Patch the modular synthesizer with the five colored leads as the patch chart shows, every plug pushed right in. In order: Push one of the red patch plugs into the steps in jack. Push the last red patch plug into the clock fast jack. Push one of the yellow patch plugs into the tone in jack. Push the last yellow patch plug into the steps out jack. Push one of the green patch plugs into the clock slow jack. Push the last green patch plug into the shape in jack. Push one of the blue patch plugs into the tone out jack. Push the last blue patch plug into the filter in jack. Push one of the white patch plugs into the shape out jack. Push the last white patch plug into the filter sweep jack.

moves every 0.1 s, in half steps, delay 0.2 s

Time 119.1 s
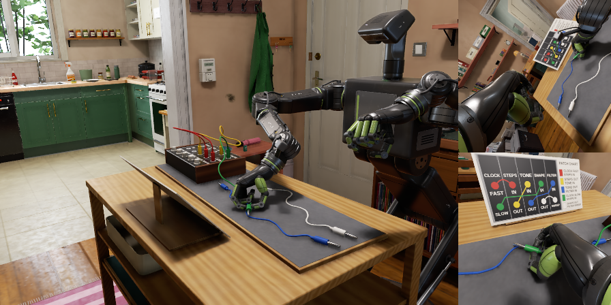C515 R507604491492586450401497511001t518535606i520558608m506544569r490540562l479540555e529547587 L574558458467590470594534499013t517473606i517433608m506457575r490460566l478461559e683539445

R500472504m500500497l500500498
Rm500500497r500501497l500501498
hold
Rm500501498l500501499
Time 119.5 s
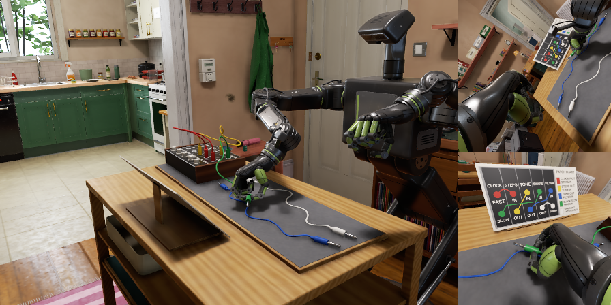C515 R507598491492586450401497511001t518535606i518557608m506544565r490540559l479540553e529544587 L574558458467590470594534499013t517473606i517433608m506457575r490460566l478461559e683539445

R500494502
R502482504r499501499l500501499
R502468506
R503452516502496504500e497468512
R506442526507490509500r500502499e496454522
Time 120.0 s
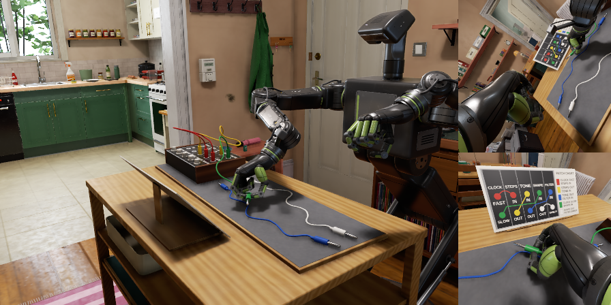C515 R508595491492586450401497511001t518535606i518557608m506545563r490541557l478542551e529543588 L574558458467590470594534499013t517473606i517433608m506457575r490460566l478461559e683539445

R513438541509484515500
R520438555512480519500
R523448566514478521500
R524458572514476521500
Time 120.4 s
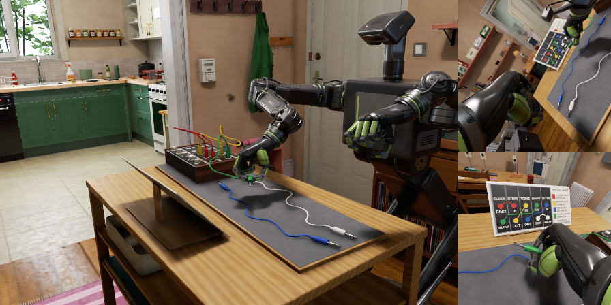C515 R509583498489588454401488502001t518535606i518557608m506545563r490543556l478542551e528535593 L574558458467590470594534499013t517473606i517433608m506457575r490460566l478461559e682540445

R526466576514476519500
R528472578514478519500e500468572
R528476580512478521500e504470574
R528480580512478521500
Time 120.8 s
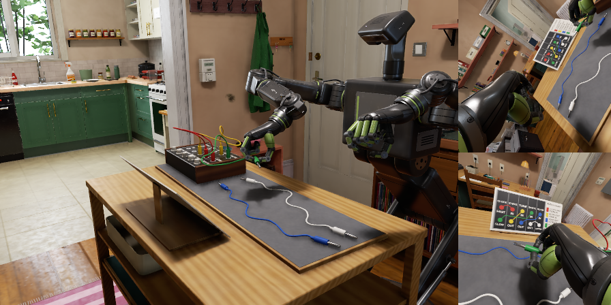C515 R515575513482590460405474483001t518535606i518557608m506545563r490543556l478542551e526527608 L574558458467590470594534499013t517473606i517433608m506457575r490460566l478461559e682540445

R526482580514478519500
R525484582514478519500
R518486579514476521500
R510486575512476521500e525500592
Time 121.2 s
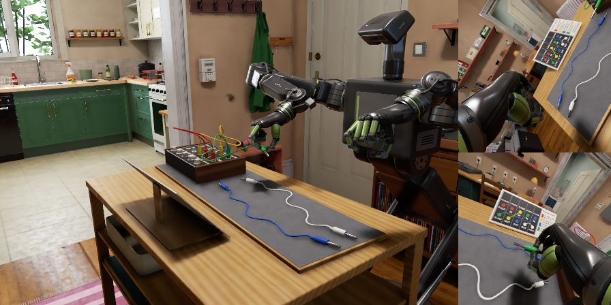C515 R520571530474590465414462465001t518535606i518557608m506545563r490543556l478542551e527523624 L574558458467590470594534499013t517473606i517433608m506457575r490460566l478461559e683540445

R489484565512478519500
R469482559512478519500
R459484565512476521500
R460486577512476521500
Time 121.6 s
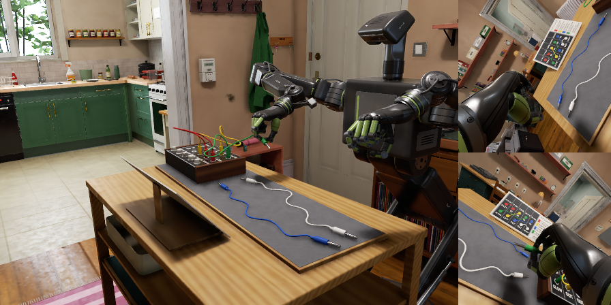C515 R520568546465588469428453448001t518535606i518557608m506545563r490543556l478542551e532523644 L574558458467590470594534499013t517473606i517433608m506457575r490460566l478461559e682540445

R469488593514478521500
R478490604514478521500
R484492606512476521500
R490496601510476521500
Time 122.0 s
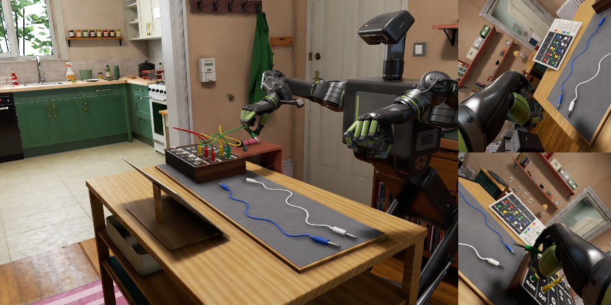C515 R511565567455585471449449431001t518535606i519557608m506545563r490543556l478542551e550536674 L574558458467590470594534499013t517473606i517433608m506457575r490460566l478461559e682540445

R501498594510476521500
R511500587512478523500
R512504577514478523500
R505504568514478521500
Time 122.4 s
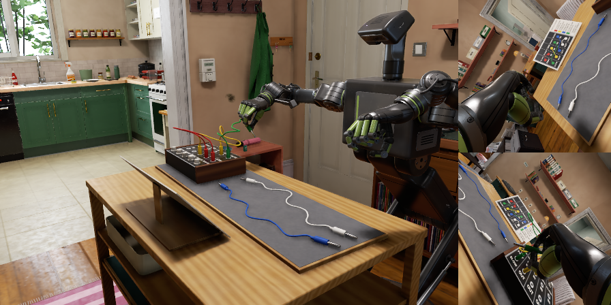C515 R510565585449580470467449421001t518535606i519557608m506545563r490543556l478542551e568551687 L574558458467590470594534499013t517473606i517433608m506457575r490460566l478461559e683540445

R483502566514476521500e549526508
R457502566514476523500e522524500
R441502561514476523500e498518496
R436502553514478521500e477510492
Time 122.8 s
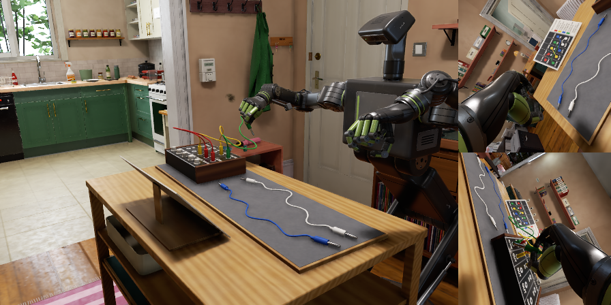C515 R509566601441574468489454412001t518535606i519557608m506545563r490543556l478542551e585559691 L574558458467590470594534499013t517473606i517433608m506457575r490460566l478461559e682540445

R429500542514478523500
R424498528514478523500
R418500506516478523500
R419502486516478521500
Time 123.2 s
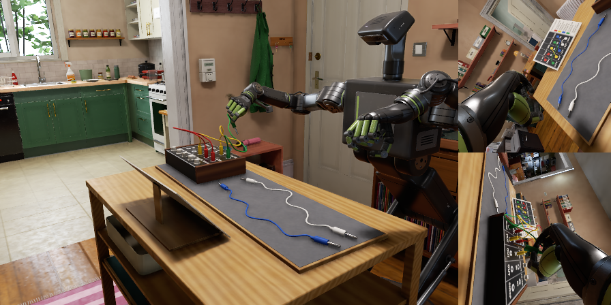C515 R494566612435568465511462408001t518535606i519557608m506545563r490543556l478542551e582562690 L574558458467590470594534499013t517473606i517433608m506457575r490460566l478461559e682540445

R422502472514478521500
R425502464514478523500
R429508460514478523500
R431514459512478523500e428442450
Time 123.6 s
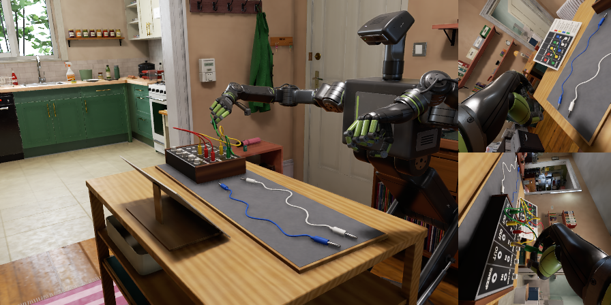C515 R477566608432561460532475408001t518535606i519557608m506545563r490543556l478542551e566551685 L574558458467590470594534499013t517473606i517433608m506457575r490460566l478461559e682540445

R441520465512478523500e436468449
R454526472512478521500e448492454
R468524480510482519500e463500465
R483522489509486515500e476508478
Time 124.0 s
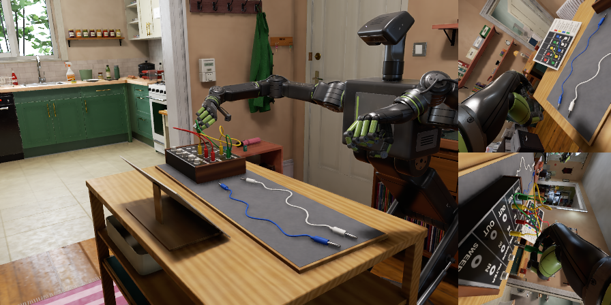C515 R463569600430554454550491414001t518535606i519557608m506545563r490543556l478542551e551539675 L574558458467590470594534499013t517473606i517433608m506457575r490460566l478461559e682540445

R494510496
R500502500
hold
hold
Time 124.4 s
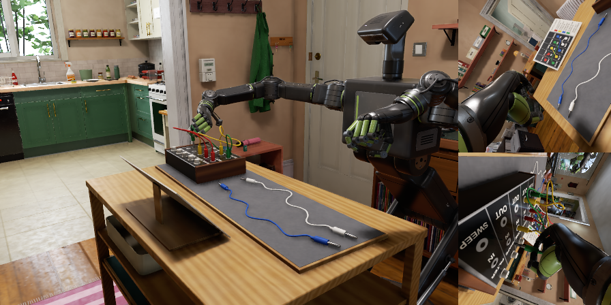C515 R459573598429550450557499418001t518535606i519557608m506545563r490543556l478542551e545540669 L574558458468590470594534499013t517473606i517433608m506457575r490460566l478461559e682539445

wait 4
R504498498
hold
hold
hold
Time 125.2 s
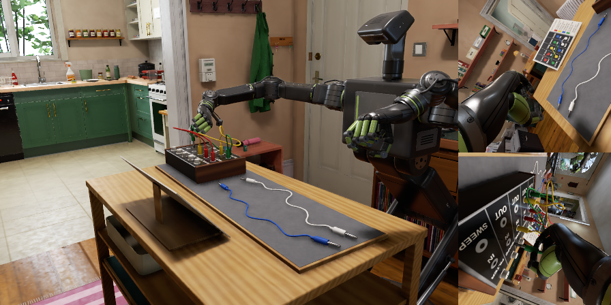C515 R459573597429550450557499418001t518535606i519557608m506545563r490543556l478542551e545540669 L574558458468590470594534499013t517473606i517433608m506457575r490460566l478461559e683539445

R504504502494498506500
R506512504491498511500
R506512506492500507500
R504506502
R502508500e500510502
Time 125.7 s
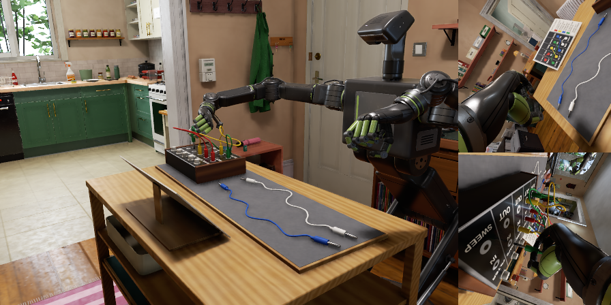C515 R460575598428545448558499418001t518535606i519557608m506545563r490543556l478542551e546542671 L574558458467590470594534499013t517473606i517433608m506457575r490460566l478461559e682539445

R502510498e500512502
R502512500e500508500
R502510500e500506502
R502506500
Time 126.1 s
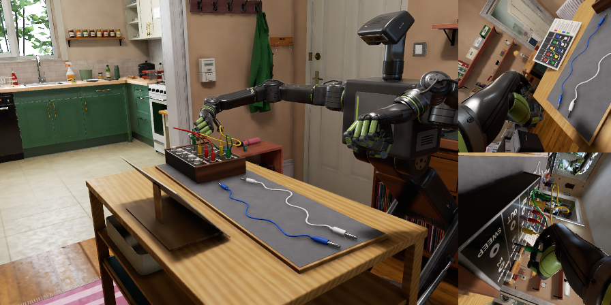C515 R460577598427545448558498418001t518535606i519557608m506545563r490543556l478542551e546543671 L574558458468590470594534499013t517473606i517433608m506457575r490460566l478461559e682540445

hold
hold
R502504500
R502508500t501509496i502491496
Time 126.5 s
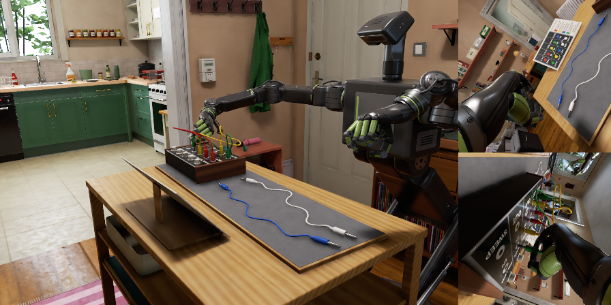C515 R460579598427545448558498418001t518535606i519557608m506545563r490543556l478542551e546544671 L574558458467590470594534499013t517473606i517433608m506457575r490460566l478461559e682540445

Rt500503499i500497499
Rt501499500i500501500
Rt500496500i499503499
Rt501495500i500505499
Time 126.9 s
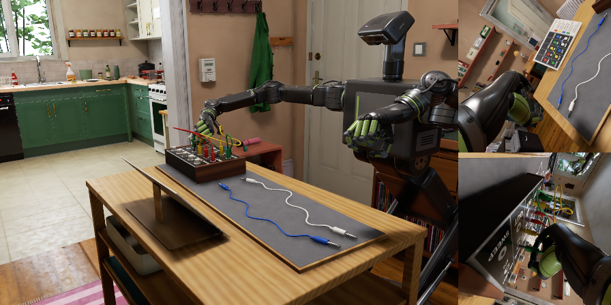C515 R460580598427545448558498418002t517534606i519558608m506545563r490543556l478542551e546545671 L574558458467590470594534499013t517473606i517433608m506457575r490460566l478461559e682540445

Rt500493500i499508499m500499505r500498504l500498504
Rm500498507l500499503
Rt500498500i499504500m500498508r500498507l501498506
Rm500500506r500500504l500499503
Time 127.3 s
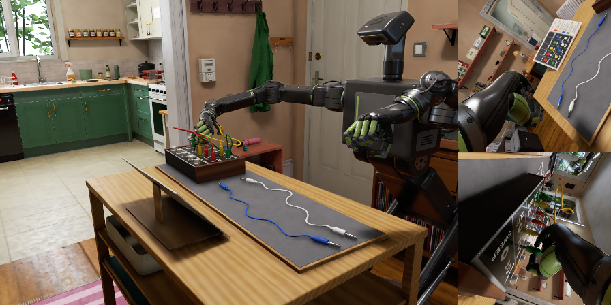C515 R460580598427545448558498418010t518529606i518563607m506544564r490543556l478541551e546545671 L574558458468590470594534499013t517473606i517433608m506457575r490460566l478461559e682540445

Ri500500501m500501504r500500502l500500503
Rr500500502l500500502
Rm500500502r500500502
Ri500499500m500500501
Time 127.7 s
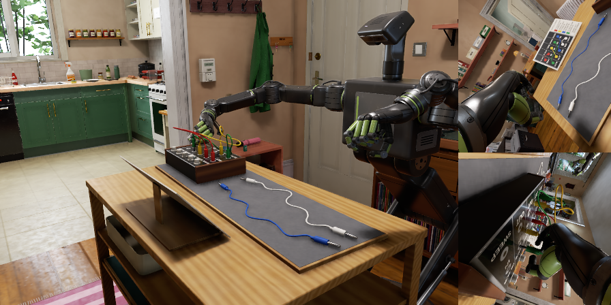C515 R460580598427545448558498418013t518527606i517567607m506543573r490541562l478540557e546545671 L574558458467590470594534499013t517473606i517433608m506457575r490460566l478461559e682540445

R498494496507500491500r500500502l501500501
R496492494513500483500e485500483 Le500500498
R496494494516500479500e480502479
R498498498516500479500t500505501i501495500r500499501l500499501
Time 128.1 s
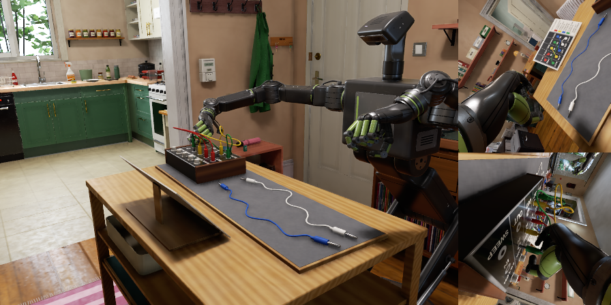C515 R459580598430550449558498418013t518527606i517567608m506543574r490541565l479540559e545544670 L574558458467590470594534499013t517473606i517433608m506457575r490460566l478461559e682540445

R498496498516500479500
R498496498515502481500t500504500i501495500
R498496498509502487500t500502500i500495500
Rt499497500i500495500
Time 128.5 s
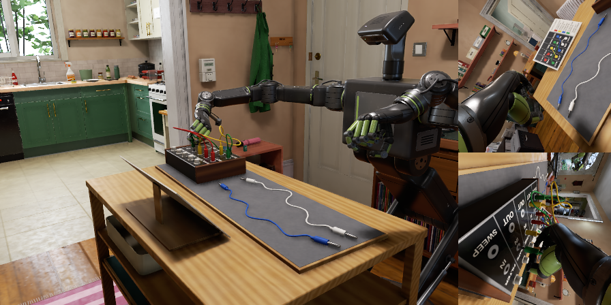C515 R459580598439566456557499418007t518531607i518563608m506543573r490540566l479539560e541544665 L574558458467590470594534499013t517473606i517433608m506457575r490460566l478461559e682540445

Ri500495500
Rt500497499i501494499
Ri501494500
Rt500502499i500498499
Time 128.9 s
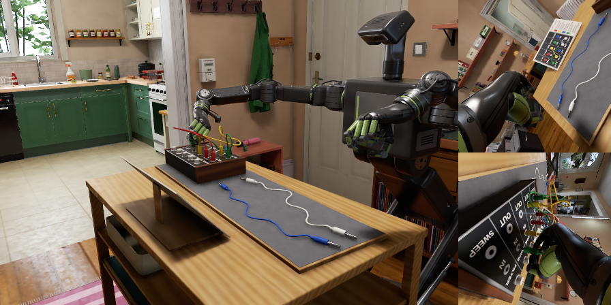C515 R459580598441569458557499418007t517529607i518557608m506543573r490540566l478539560e540543663 L574558458467590470594534499013t517473606i517433608m506457575r490460566l478461559e682540445

Rt501507498i501496497m500500499r500500498l501501498
Rt501511496i502492494m500500497r500500497l501500497
Rt502515494i503487492
R500504500t502518491i503483489m500500497r500500497l501500497
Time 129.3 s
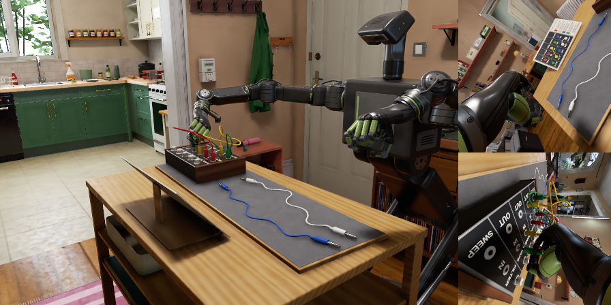C515 R459580597441569458557499418003t518531606i519555608m506544573r490540565l479539559e540542663 L574558458467590470594534499013t517473606i517433608m506457575r490460566l478461559e682540445

R500508498i503482488m500500497r500500497
R500512498t502518490i504481488m500500497l501501497
R498518498m500500497r500500497
R498526498m500500497l500500498
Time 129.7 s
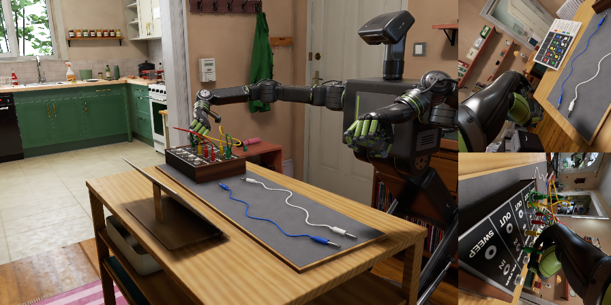C515 R459580598441569458557499418002t518533606i519556608m506544569r490540561l479539555e540543663 L574558458467590470594534499013t517473606i517433608m506457575r490460566l478461559e682540445

R498530498i504480487m500500497r500501497l500500498
R496536496502498498500
R494536496m500501498l500501499
R494542494m500501498r499501498l500501499
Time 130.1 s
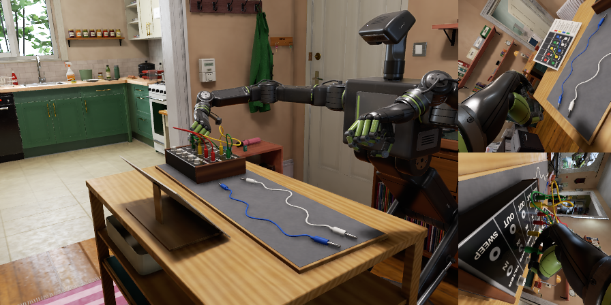C515 R459582598440568458556498417001t517534606i519557609m506544565r491540558l479540553e540543663 L575558458467590470594534499013t517473606i517433608m506457575r490460566l478461559e682540445

R492548495
R492548495
R489538493r500501499l500501499
hold
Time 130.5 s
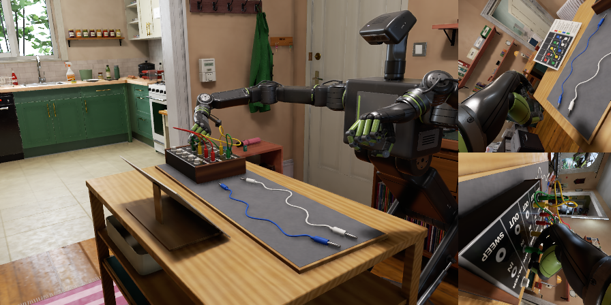C515 R459585598441569458557498418002t516534605i519557608m506545563r490542557l479541552e539544662 L575558458467590470594534499013t517473606i517433608m506457575r490460566l478461559e682540445

R491532493
R494520494
R496510496
R496508496
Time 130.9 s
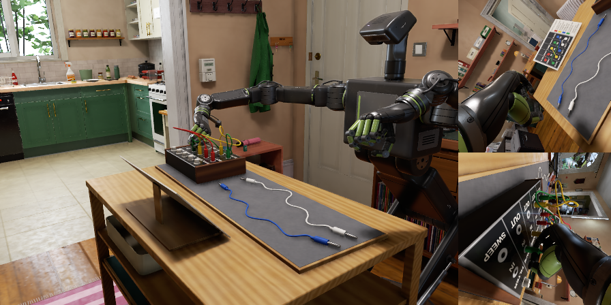C515 R459585598441569458557498418002t516534605i519557608m506545563r490542556l478542551e539545662 L575558458467590470594534499013t517473606i517433608m506457575r490460566l478461559e682540445

R496508494
hold
hold
R494508494
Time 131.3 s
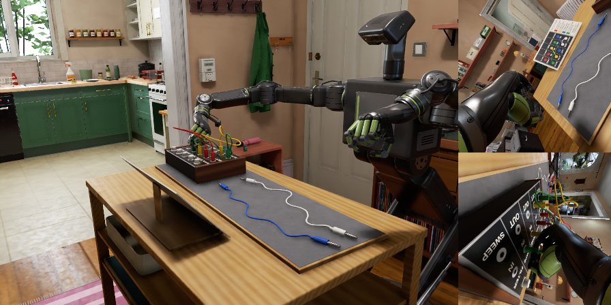C515 R459585598441569458557498418002t517534606i519557608m506545563r490542556l478542551e539544663 L575558458467590470594534499013t517473606i517433608m506457575r490460566l478461559e682540445

R493510492
R491516493
R491524491
R489532491502500500500
R487540491
R487542491
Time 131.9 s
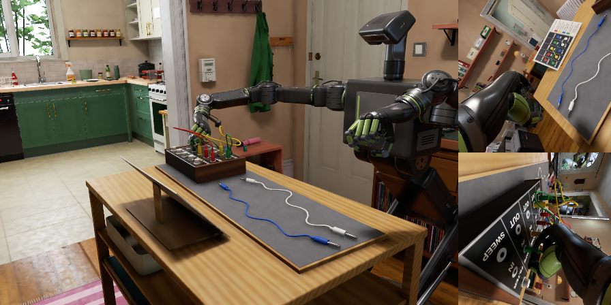C515 R459585598441569458557498418002t517534605i519557608m506545563r490542556l478542551e539545662 L575558459467590470594534499013t517473606i517433608m506457575r490460566l478461559e682540445

R487542491
Re497516492
R489536491
R491522493
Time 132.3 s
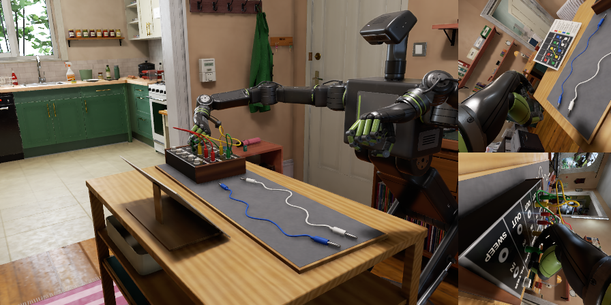C515 R459585598441568458557498418002t517534605i519557607m506545563r490542556l478542551e538545662 L575558458467590470594534499013t517473606i517433608m506457575r490460566l478461559e682540445

R494508494
R496506494
hold
hold
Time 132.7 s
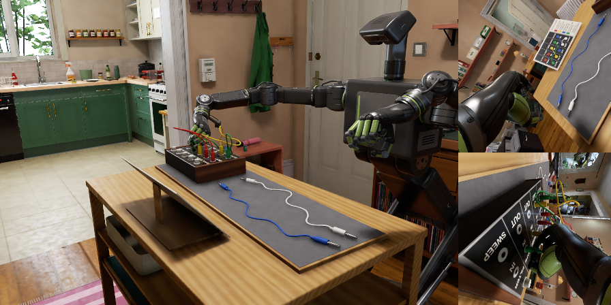C515 R459585598441570458557499418002t517534605i519557608m506545563r490542556l478542551e539546662 L575558458467590470594534499013t517473606i517433608m506457575r490460566l478461559e682540445

hold
R498504496t502517491i504481488r500501500
R500500498t501512495i502487492m500500502r500500502l500499501
R500500498t500502499i500500497m500499507r500499504l501498506
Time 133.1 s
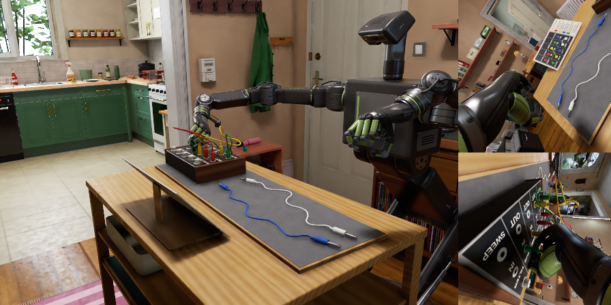C515 R459585598441569458557499418002t518534605i519557608m506545563r490542556l478542551e539546663 L575558458467590470594534499013t517473606i517433608m506457575r490460566l478461559e682540445

R500502498t500495502i499509499m500498508r500499506l501498505
Rt499494500i498510499m500500506r500499505l500499504
R502500498t499492501i498510500m500500507
R508490501i499504500m500501507r500499504l500500502
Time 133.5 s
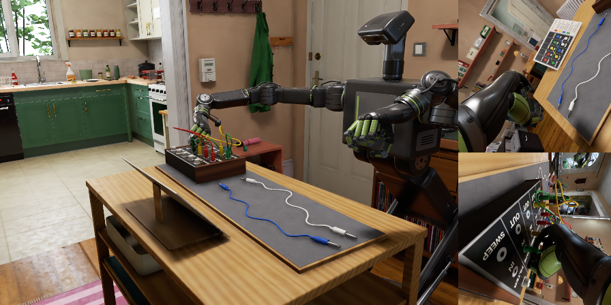C515 R459585598441569458557499418003t518534606i519559607m506543568r490542560l479540555e540546663 L574558458467590470594534499013t517473606i517433608m506457575r490460566l478461559e682540445

R517478507t500499500i499500500r500499505
R531464518500502496500r500500505
R548456528497506492500m500500499r500500502l500500502
R563450537497512488500m500500499r500500499
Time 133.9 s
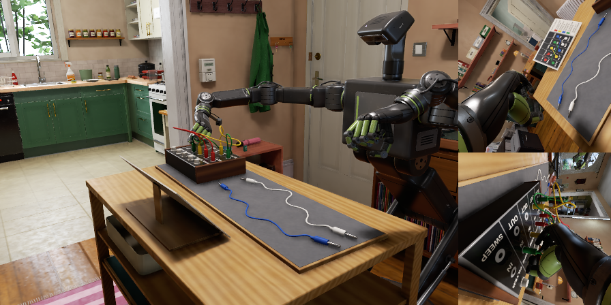C515 R462582599442570459557499418014t517526606i517568607m506544575r490540566l478539558e542545667 L574558458468590470594534499013t517473606i517433608m506457575r490460566l478461559e682540445

R576450542497516482500
R582454544496516480500l501500501
R585458539494516478500
R590460519494518478500
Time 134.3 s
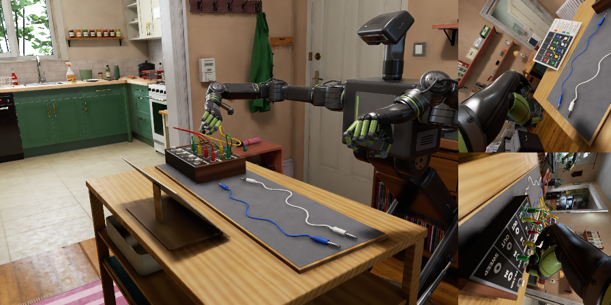C515 R473573606444574462549493413013t517527606i517567607m506544575r490540566l478539559e552544676 L574558458467590470594534499013t517473606i517433608m506457575r490460566l478461559e682540445

R592462495496518478500
R586466465496516478500
R578472442496516478500
R568478426496516478500
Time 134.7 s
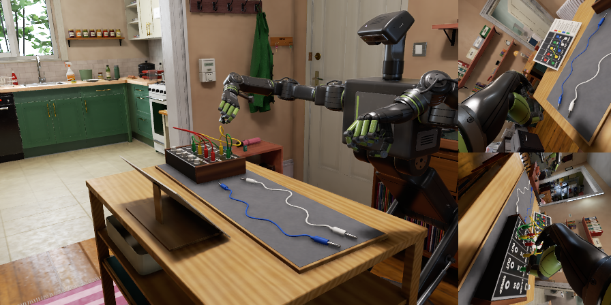C515 R493565611451580466536483408013t517527606i517567607m506544575r490540566l479539560e566544686 L574558458467590470594534499013t517473606i517433608m506457575r490460566l478461559e682540445

R560480421494518478500
R555482415494518478500
R551484414496516480500
R538488429497514482500
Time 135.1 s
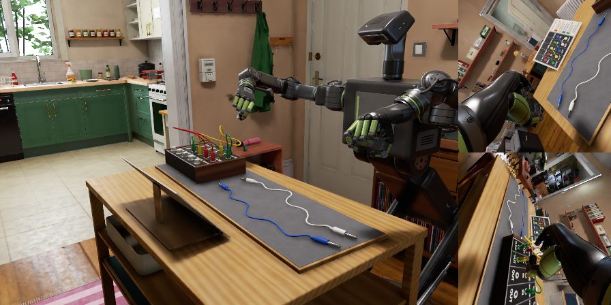C515 R508560597460586469520476405013t517527606i517567607m506544575r490540566l479539560e567544686 L574558458467590470594534499013t517473606i517433608m506457575r490460566l478461559e682540445

R526490448497512486500
R514494473497508492500
hold
hold
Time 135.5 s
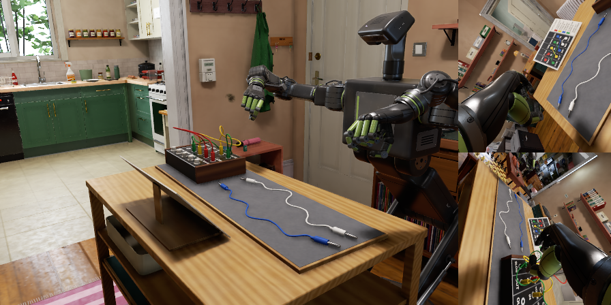C515 R517558581467590471507472404013t517527606i517567607m506544575r490540566l479539560e560543682 L574558458467590470594534499013t517473606i517433608m506457575r490460566l478461559e682540445

hold
hold
R500500500
R498502500
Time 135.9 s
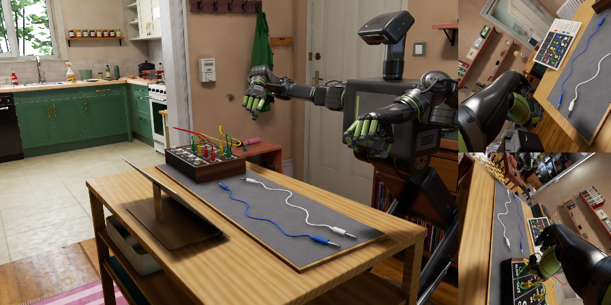C515 R517558580468590471505471404013t517527606i517567607m506544575r490540566l479539560e559543682 L574558458467590470594534499013t517473606i517433608m506457575r490460566l478461559e682540445

R498502500
hold
hold
B500499500
B499493500
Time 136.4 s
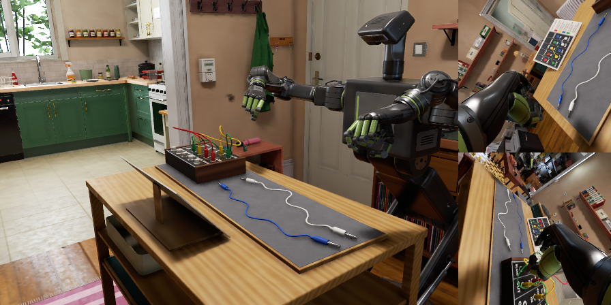C515 R517558580468590471505471404013t517527606i517567607m506544575r490540566l479539560e559543682 L574558458467590470594534499013t517473606i517433608m506457575r490460566l478461559e682540445

B496482500
B494468501
B492457501
B490449501
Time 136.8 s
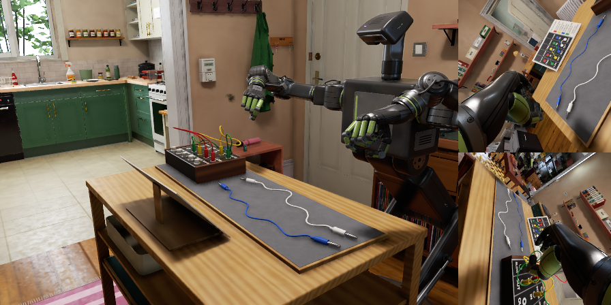C515 R516558583468590471505472404013t517527606i517567607m506544575r490540566l479539560e558543685 L573559461467590471594534499013t517473606i517433608m506457575r490460566l478461559e681540448

B489444500
B489442501
B489445501
B490451501
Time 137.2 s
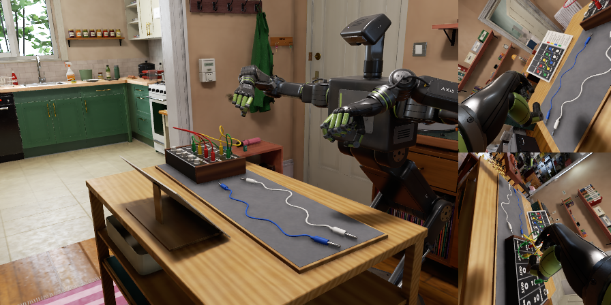C515 R507558607468590471505471404013t517527606i517567607m506544575r490540566l479539560e551543705 L565558485467590470594534499013t517473606i517433608m506457575r490460566l478461559e674540468

B492459500
B495469500
B497482501
R501498492
